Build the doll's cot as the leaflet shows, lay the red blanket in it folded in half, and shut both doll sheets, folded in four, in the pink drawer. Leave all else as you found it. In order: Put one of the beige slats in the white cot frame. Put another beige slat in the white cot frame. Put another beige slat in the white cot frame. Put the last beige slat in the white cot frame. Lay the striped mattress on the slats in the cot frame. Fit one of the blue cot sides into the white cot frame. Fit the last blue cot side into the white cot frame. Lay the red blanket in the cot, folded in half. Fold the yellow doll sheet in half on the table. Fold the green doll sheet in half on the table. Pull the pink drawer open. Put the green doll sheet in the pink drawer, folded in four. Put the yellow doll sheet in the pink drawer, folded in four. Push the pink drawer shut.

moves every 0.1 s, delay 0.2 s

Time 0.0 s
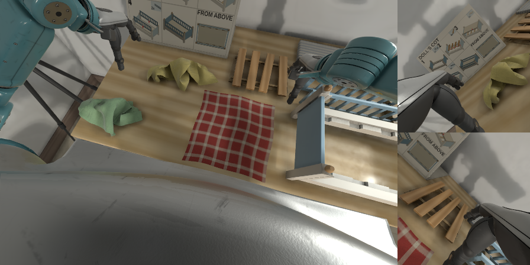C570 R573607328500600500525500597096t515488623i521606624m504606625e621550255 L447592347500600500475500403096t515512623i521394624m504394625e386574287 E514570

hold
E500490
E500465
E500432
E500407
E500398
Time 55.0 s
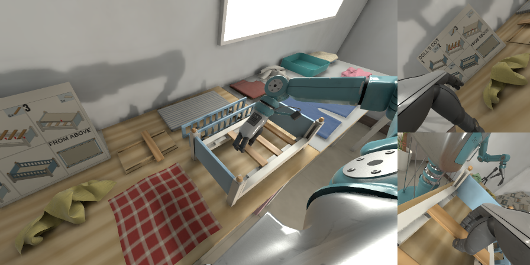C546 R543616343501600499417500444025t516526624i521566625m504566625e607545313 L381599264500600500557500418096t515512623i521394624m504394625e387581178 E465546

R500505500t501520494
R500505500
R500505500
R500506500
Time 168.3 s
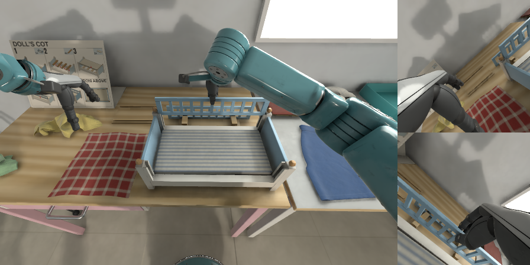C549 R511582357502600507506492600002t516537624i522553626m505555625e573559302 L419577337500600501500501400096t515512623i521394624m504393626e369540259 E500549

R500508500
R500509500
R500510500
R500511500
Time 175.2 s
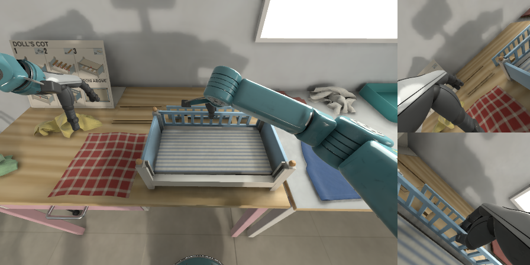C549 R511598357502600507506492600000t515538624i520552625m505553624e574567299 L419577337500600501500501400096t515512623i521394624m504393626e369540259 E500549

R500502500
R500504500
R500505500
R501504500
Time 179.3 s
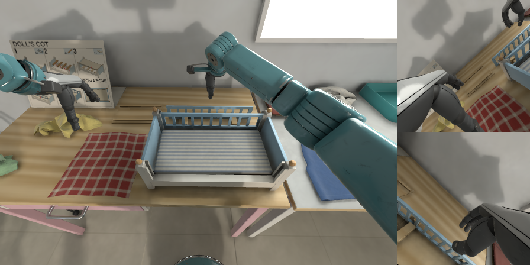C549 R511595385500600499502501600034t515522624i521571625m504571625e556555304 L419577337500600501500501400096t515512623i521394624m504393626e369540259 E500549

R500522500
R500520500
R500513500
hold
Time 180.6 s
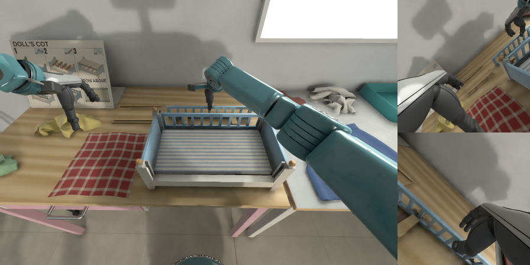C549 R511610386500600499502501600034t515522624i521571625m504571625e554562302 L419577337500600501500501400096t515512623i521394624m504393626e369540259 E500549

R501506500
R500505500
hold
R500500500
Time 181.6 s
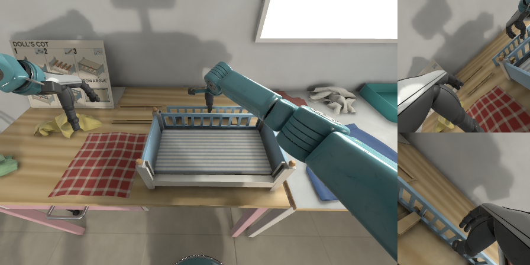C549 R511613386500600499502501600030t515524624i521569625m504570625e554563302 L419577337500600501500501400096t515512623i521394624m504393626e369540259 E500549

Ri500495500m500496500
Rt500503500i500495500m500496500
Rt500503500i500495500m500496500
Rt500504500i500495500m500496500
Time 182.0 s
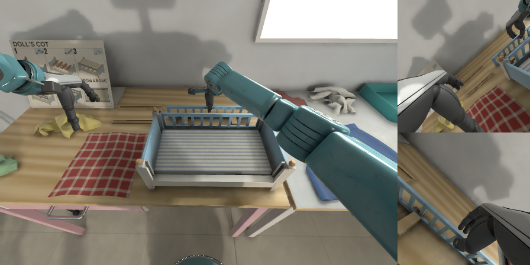C549 R511613386500600499502501600020t515528624i521563625m504565625e554563302 L419577337500600501500501400096t515512623i521394624m504393626e369540260 E500549

Ri500495500m500496500
Rt500504500i500494500m500496500
Rt499504500i500494500m500496500
Rt499504500i500494500m500496500
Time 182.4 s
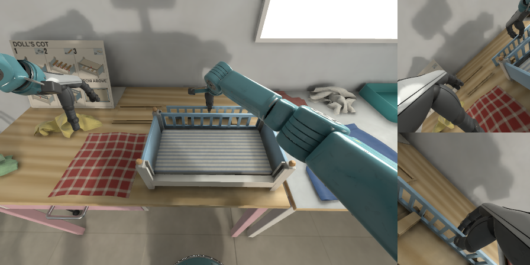C549 R511613386500600499502501600012t516532624i521558626m504561625e554563302 L419577337500600501500501400096t515512623i521394624m504393626e369540260 E500549

Rt500499500i500499499m500495500
Rt500499500m500495500
Rm500495500
Rt500507499i499495499m500500499
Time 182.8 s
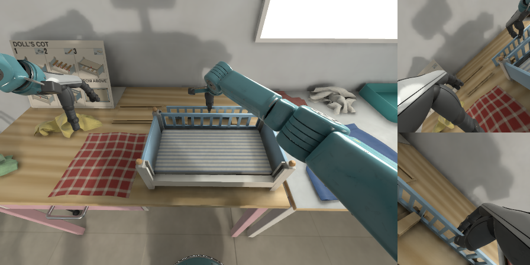C549 R511613386500600499502501600006t515533625i521554626m504555625e554563302 L419577337500600501500501400096t515512623i521394624m504393626e369540260 E500549

Rt502518494i499488496m501497497
Rt503528489i498482493m501494496
Rt503529488i498480491m501492496
Rm500492496
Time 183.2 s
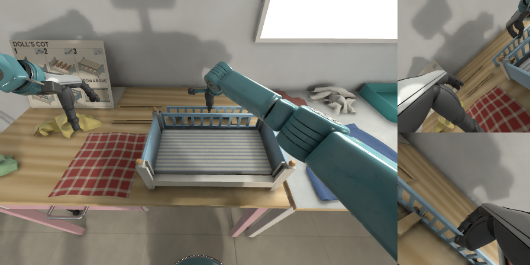C549 R511613386500600499502501600003t515535624i521553626m504554624e554563302 L419577337500600501500501400096t515512623i521394624m504393626e369540260 E500549

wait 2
Ri497480490
hold
R500496500
R500491500
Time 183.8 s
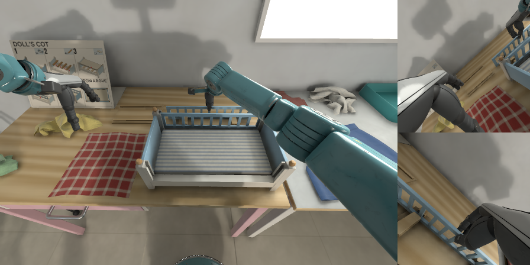C549 R511613386500600500502500600002t515535624i522552626m504553624e554563302 L419577337500600501500501400096t515512623i521394624m504393626e369540259 E500549

R500488500
R500488499
R500488500
R500487500
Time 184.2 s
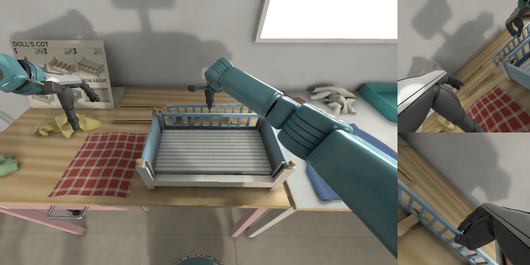C549 R511610386500600500502500600002t515535624i522552626m504553624e554562302 L419577337500600501500501400096t515512623i521394624m504393626e369540259 E500549

R499482500
R500476500
R500469500
R500463500
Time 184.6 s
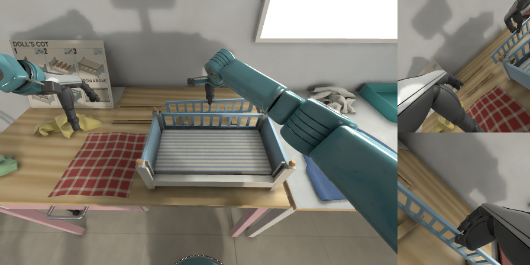C549 R511603386500600500502500600002t515535624i522552626m504553624e555559303 L419577337500600501500501400096t515512623i521394624m504393626e369540259 E500549

R500461498
R500461496
R500463492
R500465487e510484502
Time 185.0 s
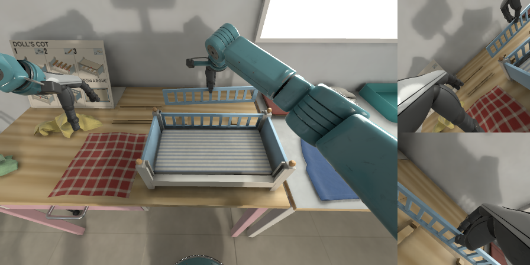C549 R511588385500600500502500600002t515535624i522552626m504553624e556553304 L419577337500600501500501400096t515512623i521394624m504393626e369540259 E500549

R501467482e514486501
R500469478
R500475473
R500481469t504528488i497480490m501493497
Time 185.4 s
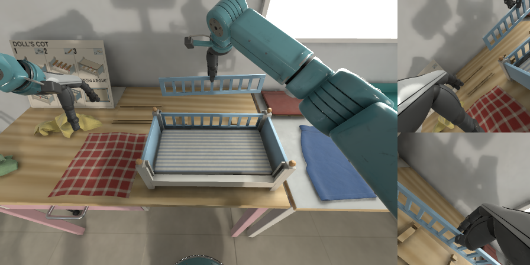C549 R511573379500600500502500600002t515535624i522552626m504553624e560547305 L419577337500600501500501400096t515512623i521394624m504393626e369540259 E500549

R500489463
R500496458
R500500456
R499502455e516505497
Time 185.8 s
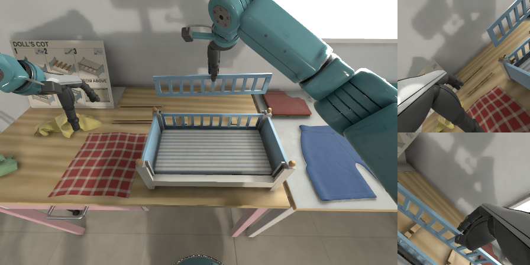C549 R511566365500600500502500600002t515535624i522552626m504554625e567546304 L419577337500600501500501400096t515512623i521394624m504393626e369540259 E500549

R499502455e518494497
R499501455e519484497
R499501455e518477497
R499502455e517472496
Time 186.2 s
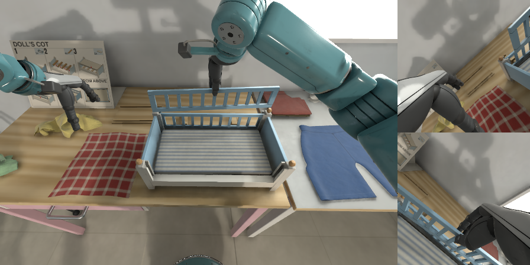C549 R511567346500600501502499600002t515535624i522552626m504554625e575548303 L419577337500600501500501400096t515512623i521394624m504393626e369540259 E500549

R499502455e513470496
R499502456e510468495
R500503461e505471495
R500503467e503471494
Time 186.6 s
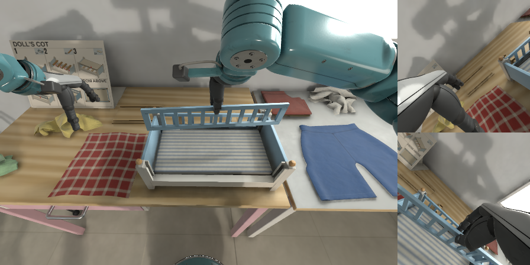C549 R510567327500600501502499600002t515535624i522552626m504554625e581537301 L419577337500600501500501400096t515512623i521394624m504393626e369540259 E500549

R500504471e500476495
R499503472t505527488i497479489e498479496
R500504472e496481496
R500503474e495480496
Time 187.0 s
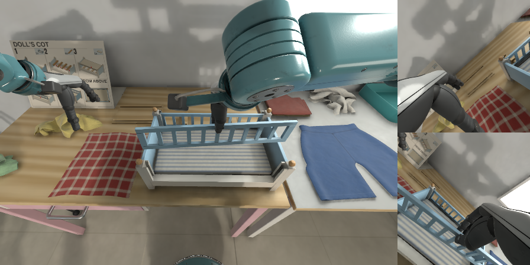C549 R510569313500600500502500600002t515535624i522552626m504554625e583525299 L419577337500600501500501400096t515512623i521394624m504393626e369540260 E500549

R500502483e498487497
hold
hold
hold
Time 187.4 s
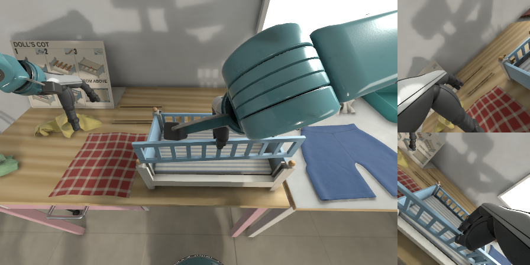C549 R510570305500600500502500600002t515535624i521552625m504554625e581519298 L419577337500600501500501400096t515512623i521394624m504393626e369540260 E500549

hold
R499501500501501500500
R498503500502502500500e494493499
R498505499502503500500e493489498
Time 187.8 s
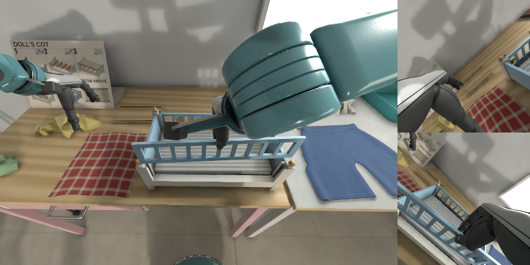C549 R510570305500600500502500600002t515535624i521552625m504554625e581518298 L419577337500600501500501400096t515512623i521394624m504393626e369540260 E500549

R498504499502504500500e494490499
R499505500e494496500
R500505500501502500500
R500505500
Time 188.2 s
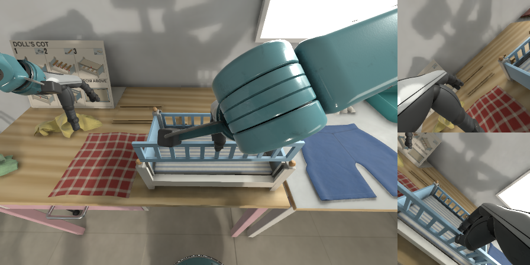C549 R510572304500600502507498600002t515535624i521552625m504554625e579515297 L419577337500600501500501400096t515512623i521394624m504393626e369540260 E500549

R500505500
R500506500
R500506500
R500506500
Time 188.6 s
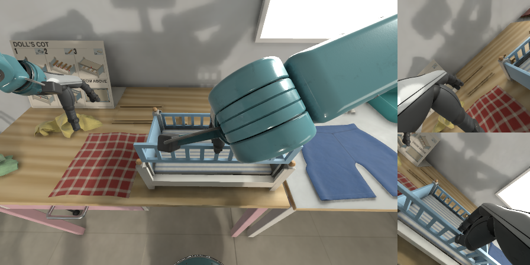C549 R510574305500600503508497600002t515535624i521552625m504554625e577516298 L419577337500600501500501400096t515512623i521394624m504393626e369540260 E500549

R500505500
R500503500
hold
hold
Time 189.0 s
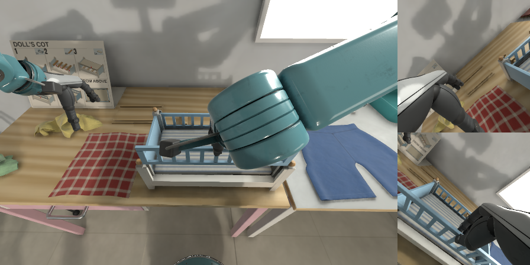C549 R510577305500600503508497600002t515535624i521552625m504554625e577517298 L419577337500600501500501400096t515512623i521394624m504393626e369540260 E500549

R500501500
R500502500
R500503500
R500504500
R500505500
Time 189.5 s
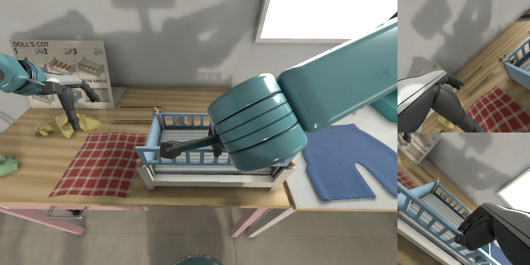C549 R510578305500600503508497600002t515535624i521552625m504554625e577518299 L419577337500600501500501400096t515512623i521394624m504393626e369540260 E500549

R500505500
R500505500
R500505500
R500505500
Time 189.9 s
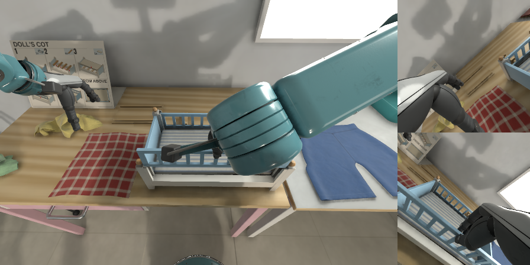C549 R510579305500600503508497600002t515535624i521552625m504554625e577519299 L419577337500600501500501400096t515512623i521394624m504393626e369540260 E500549

R500505500
R500505500
R500506500
R500507499
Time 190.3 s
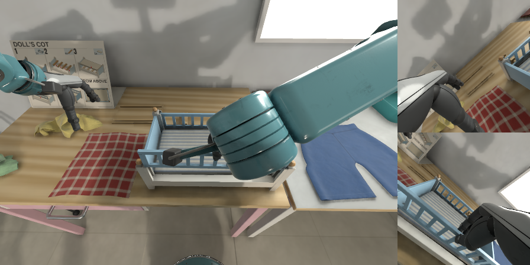C549 R510582305500600503508497600002t515535624i521552625m504554625e576520300 L419577337500600501500501400096t515512623i521394624m504393626e369540260 E500549

R500509499
R500510500
R499511500
R499511500
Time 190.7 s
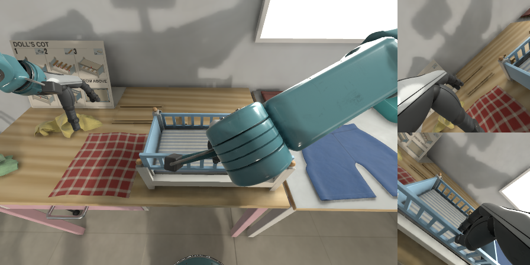C549 R510585305500600503508497600002t515535624i521552625m504554625e576522300 L419577337500600501500501400096t515512623i521394624m504393626e369540260 E500549

R500511500
R500510500
R499510500e496503501
R499512499
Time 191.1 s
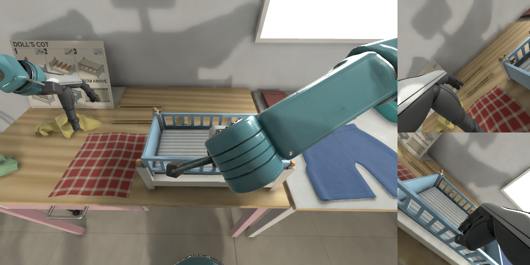C549 R510590305500600503508497600002t514535624i521552625m504554625e575526301 L419577337500600501500501400096t515512623i521394624m504393626e369540260 E500549

R499514499t507527489i498478489m500494497
R499513499t504528488i499481491m501492496
hold
R500504500
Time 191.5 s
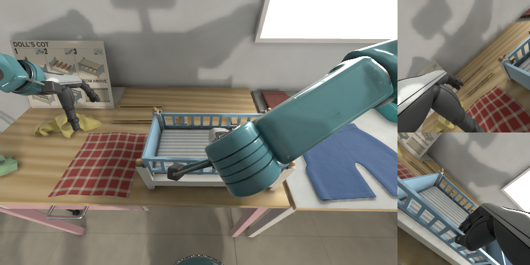C549 R509591305499600504508496600002t514535624i521551625m504553625e574526302 L419577337500600501500501400096t515512623i521394624m504393626e369540260 E500549

hold
hold
hold
R501502500
R501504500
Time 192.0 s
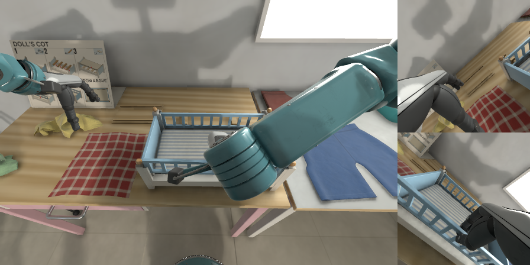C549 R509594304500600503508497600000t514537624i520550625m505553624e574528302 L419577337500600501500501400096t515512623i521394624m504393626e369540260 E500549

R501505500
R501505500
R501506500
R501506500
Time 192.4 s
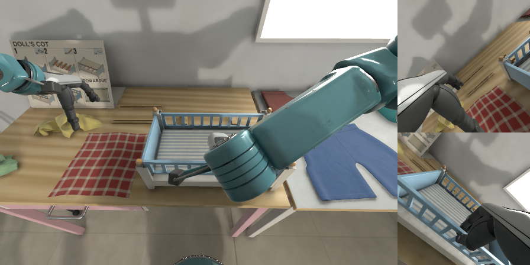C549 R509595304500600503508497600000t514537624i520550625m505553624e574529302 L419577337500600501500501400096t515512623i521394624m504393626e369540259 E500549

R501505500
hold
R502503500
R502504500
